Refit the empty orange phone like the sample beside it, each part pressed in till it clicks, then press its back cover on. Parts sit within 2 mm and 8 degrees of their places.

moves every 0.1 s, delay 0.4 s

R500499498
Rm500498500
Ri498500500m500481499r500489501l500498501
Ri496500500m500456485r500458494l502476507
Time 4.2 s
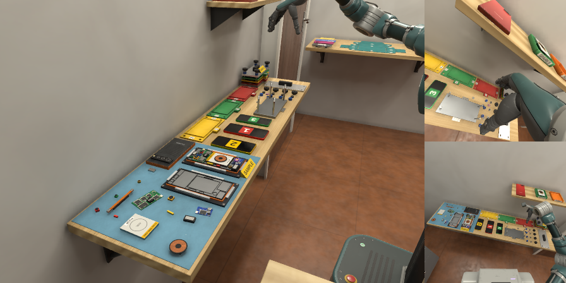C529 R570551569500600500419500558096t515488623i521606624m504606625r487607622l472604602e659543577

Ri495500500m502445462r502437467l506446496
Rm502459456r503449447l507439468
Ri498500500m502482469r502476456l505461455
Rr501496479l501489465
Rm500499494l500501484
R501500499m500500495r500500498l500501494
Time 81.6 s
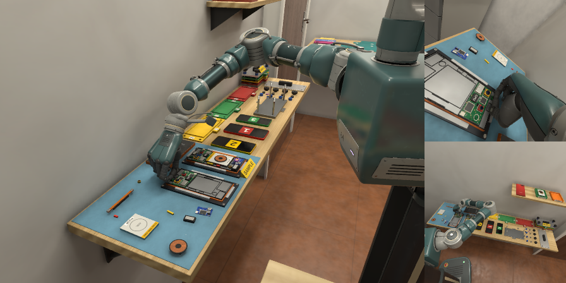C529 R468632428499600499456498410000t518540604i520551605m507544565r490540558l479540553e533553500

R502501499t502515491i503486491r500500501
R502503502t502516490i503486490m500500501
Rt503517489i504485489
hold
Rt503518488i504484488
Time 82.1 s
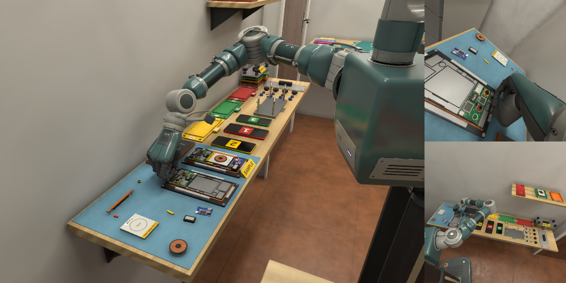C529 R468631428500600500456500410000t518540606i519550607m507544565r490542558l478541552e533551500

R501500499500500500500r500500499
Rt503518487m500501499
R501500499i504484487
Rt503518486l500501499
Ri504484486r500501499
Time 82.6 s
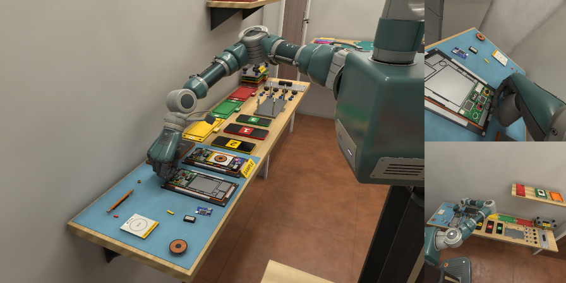C529 R468631428500600500456500410000t518541606i519550607m507544566r490542559l478541553e533551500

Rt503516487i504486488m500500498r500501498l500501498
Rt502514489i503488490
R502498498t501508493i502494494m500499500r500499501l501499501
R502496498t500499498i500504499m500500502r500498504l501498503
R502495498t499492501i499512502m500498508r500498507l501497506
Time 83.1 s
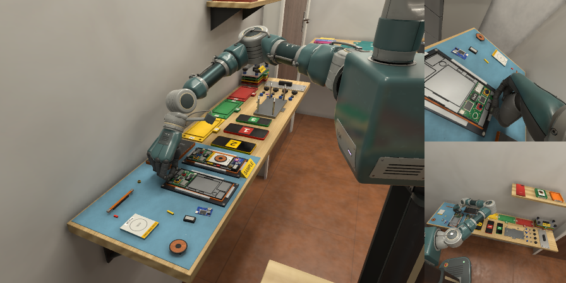C529 R468631428500600500456500410000t518541606i519550607m507545565r490542558l478541552e533552500

Rt499491502i499512503m499499509r500499505l500499506
Rt500493502i499508502
Rt501498501i500501501m500501504r500500502l500500503
Rr500500502
Rt500501500i500498500r500500502
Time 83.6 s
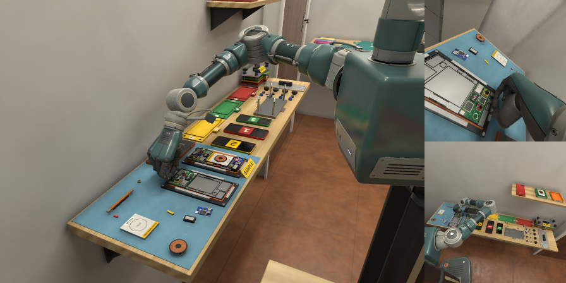C529 R468630428500600500456500410000t517539604i519555606m507544566r490541561l479539554e534551501

Rt499500500
Rt500503500i500496500r500500501
R501499499t500503500i500495500
R501498499t500503500
Rt500502500i500495500
R501498499t500502500i501495499
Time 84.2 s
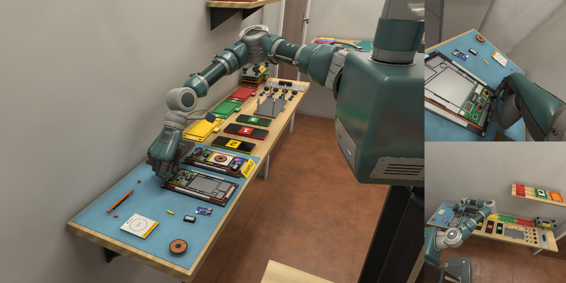C529 R468630428500600500456500410004t517533606i518561608m507544574r490540565l478539560e534551501

R501499499501500500500t500499500i500499499
Rt501507496i502492495m500500498r500500499l501501498
Rt500502500i500499500m499500500r500500501l501500500
Rt500503501r500500501
R502501500t500503502m500500501r500500501l500500501
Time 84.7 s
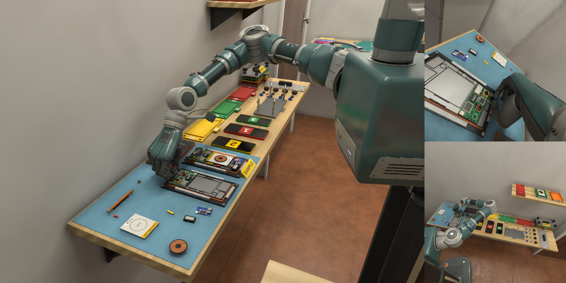C529 R468629428500600500456500410000t517536606i519554608m507544574r490540566l478539560e534551501

R503503500t500504500
R501504499t501506497i501495497r500500499l500500499
R498504497i501494497m500500497r500500497l501500497
R499504498t500501499i500497499
R504504500t500501499i500498499m500500497r500500497l501500497
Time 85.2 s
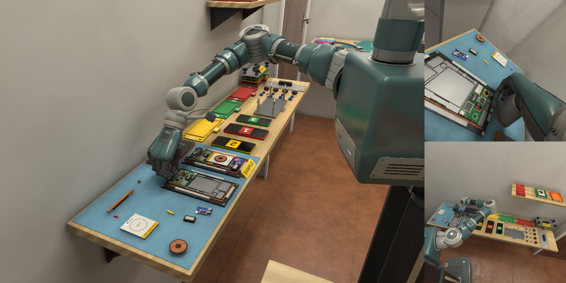C529 R469630428500600500456500410000t517540607i519552608m506544574r490540566l479539560e534550501

R504510502t500501499m500500497r500500497l500500498
R502518501m500500497
R500519501i500499501r500501498l500501499
R501518502t500502500i500500502l500501499
hold
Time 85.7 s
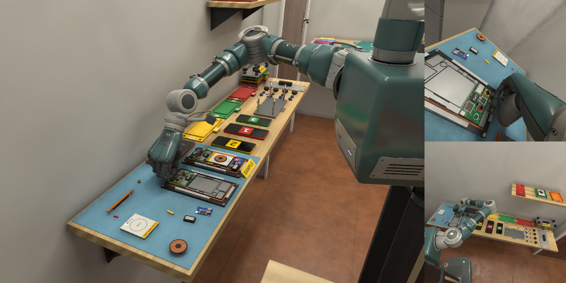C529 R469631428500600500456500410000t517540606i519551607m507544571r490540563l479539556e533551500

hold
R502503501
R501491499t500501501i499503504m500500501r499500501l500500501e499492499
R494487491t500498501i499506503m500500503r500500502l500499502e494490495
R486485480t500496500i499508501m500500505r500498503l501498503e484491487
R478485468500499500500t500496501i499507501m500500505r500499503l501498503e473495477
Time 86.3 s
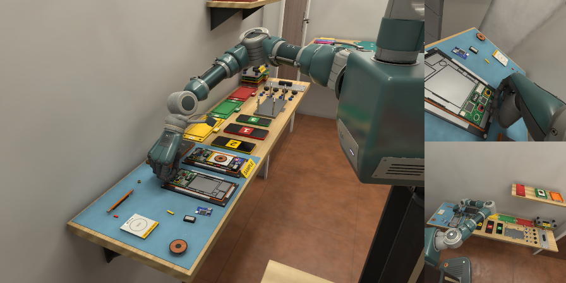C529 R468632428499600499456499410000t518538604i520550603m507544568r490541561l479540555e533553500

R469482460m500500502l500500502e467494469
R466487456m500500501r500500502l500500501e465497463
R465490455r500501502l500501501
R466494455
R467498457500499501500
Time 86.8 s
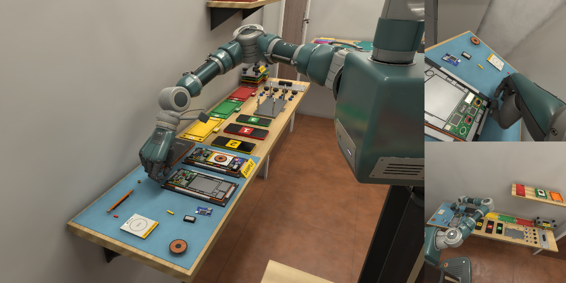C529 R462626421500600500456500410000t517536606i519558608m507544573r490539564l479538558e527549495

R473501465
R481502474e485506471
R491501487
R497500495
hold
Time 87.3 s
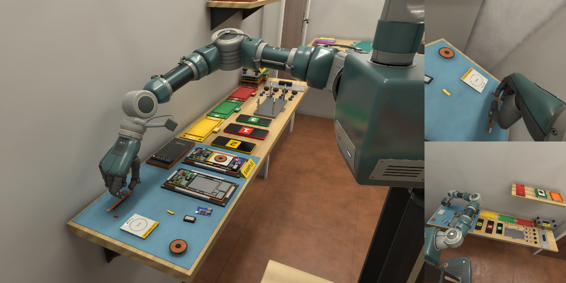C529 R444622399500600500457501410002t517535607i518560608m507544574r490540566l479539559e509550474

hold
R501512500500498500500e498509498
R502525501500497500500e498519497
R502530500500497500500e498520495
R501527500
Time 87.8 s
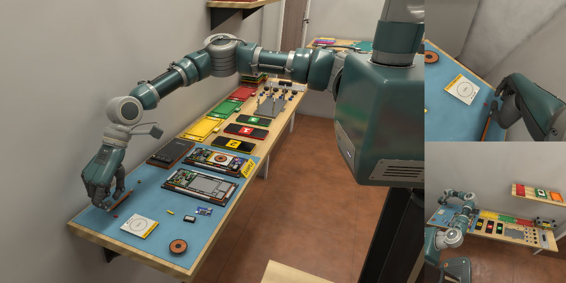C529 R438623392500600500457500410002t517535607i518560608m507544574r490540566l479539559e505552466

R500516499
R502511499
hold
R501502500
hold
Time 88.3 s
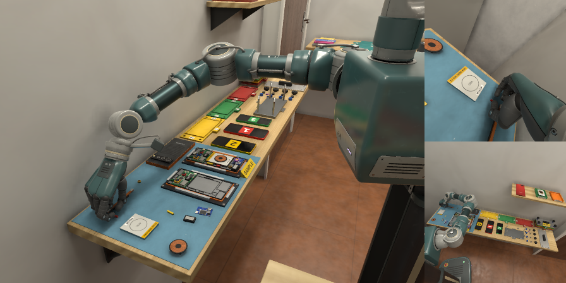C529 R438633393500600500461500408002t517535607i518560608m507544574r490540566l479539559e505558465

hold
R501500500t500504500i500497501
R501498500
Rt500504500i500496500
Ri500495500
R502499499i501495500
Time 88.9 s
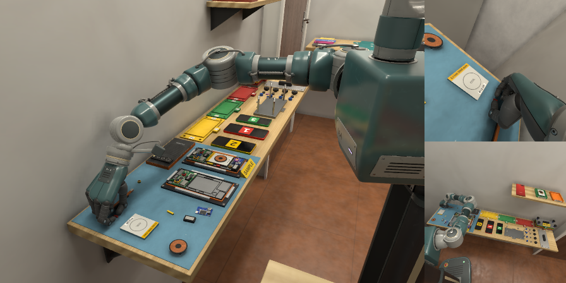C529 R438636393500600500461500408002t517535606i519559608m507544574r490540566l479539559e505560464

Ri500498500
R501499499t500501498i500498498r500500499
R501498499t501503497i501497497m500500498r500500497l500500498
R501495499m500500497
R503492500t501505498i501496498m500500497r500500497l501500497
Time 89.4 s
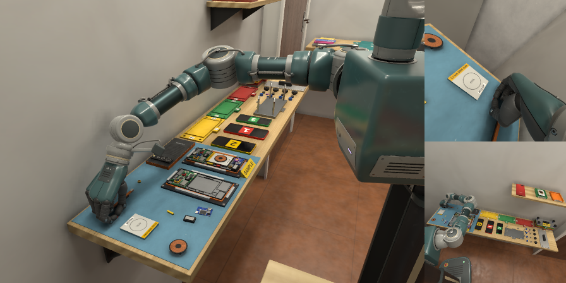C529 R438635393500600500461500408000t517538607i519554609m507544574r490540566l479539559e505560465

R513492504500501500500i500495498m500500497r500500497
R527493509500502500500t500506497i500495497m500500497r500500497l501501498e510484523
R545493517500503500500i501494497m500500497r500500497l500500498e517475533
R557490522500503500500e524468539
R563490524500504500500t501507497m500500497r500500497l500500498
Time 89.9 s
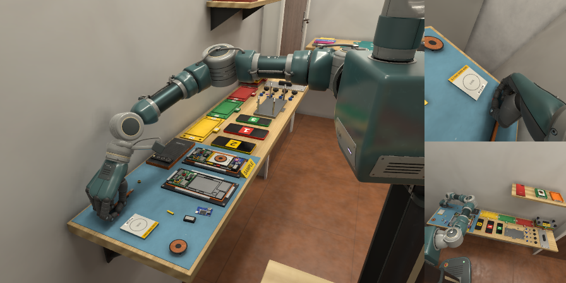C529 R439633393500600500461500408000t518539606i519554608m507544571r490540563l479539557e505559465

R565492523500504499500e532476538
R565497523501504499500e536494540
R562501523501504499500i501494496m500500497r500501498l500501498e539509540
R551503519e534512532
R537503513500502499500
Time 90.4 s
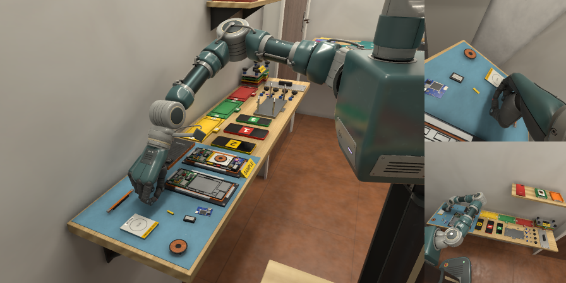C529 R465629403499600499455499411000t517539606i519554608m507544567r490540559l479540554e515544482

R520502506m500501499r499501499l500501499
hold
R501501499501500500500
Rr500502500
hold
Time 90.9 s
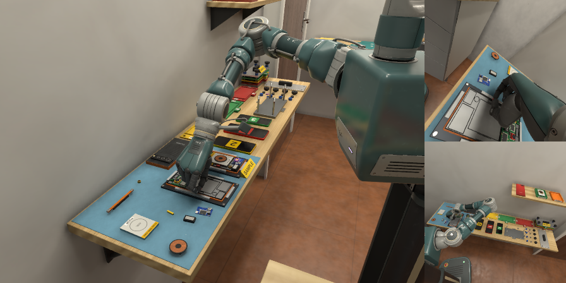C529 R491629413500600499451499413000t517539607i519554609m507544563r491541557l478541551e533545500

hold
R499503498
R497506497
R498507497
R500506498
R501503499
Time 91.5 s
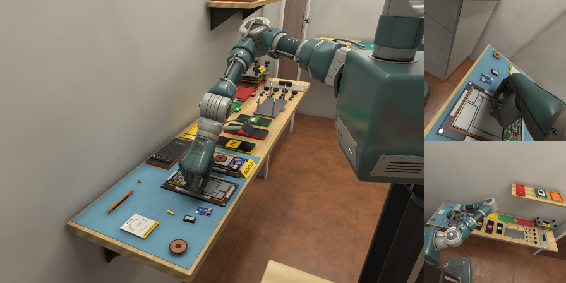C529 R491629413500600500451500413000t517539607i519554609m507545563r490543556l478542551e534546501

hold
hold
Rt501503498i501497498
R501501499t500501500i500500501
Rt500499500i500501500
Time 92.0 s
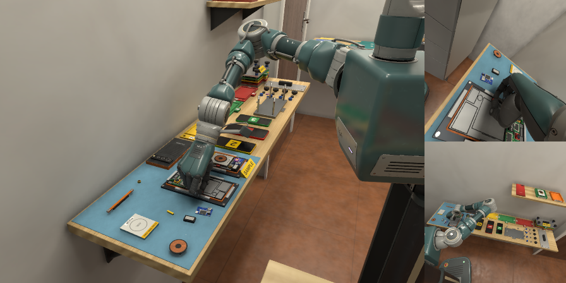C529 R490631412500600500451500413000t517538607i519554608m507545563r490543556l478542551e533547500

R501499499t500498500i500502500
R501497499i500503500
R501494499i499503500m500500501r500499501l500500501
Rm500499505r500498503l500499504
R501497499m500499506r500497504l500499503
